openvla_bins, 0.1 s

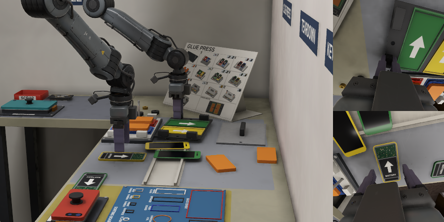R -133 97 1668, 1 97 25, -11 25 -96, 77. L 43 13 2049, 1 97 24, -24 24 -94, 18. Base. Camera 556, -1 -97 -25

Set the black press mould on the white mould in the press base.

128 128 128 128 128 128 210 128 124 127 128 128 128 0 128 128 128
